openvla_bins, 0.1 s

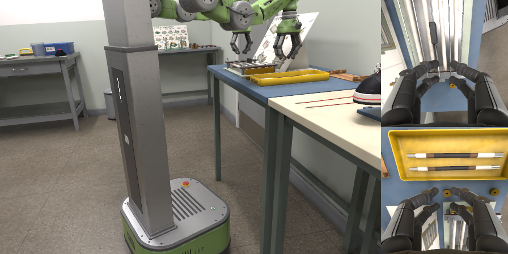R 418 -308 1164, 6 94 34, -98 12 -15, 21, tips 18 -18 146, 18 19 146, -18 18 147, -18 -18 147. L 267 -398 1410, 6 94 35, -100 8 -5, 21, tips 18 18 146, 18 -18 146, -18 -18 146, -18 18 146. Base. Camera 1055, -6 -94 -35

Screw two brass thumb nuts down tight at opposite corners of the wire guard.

126 135 135 128 128 128 43 128 128 128 128 128 128 128 128 128 128 128 128 121 124 145 129 135 130 42 128 128 128 128 128 128 128 128 128 128 128 128 128 128 128
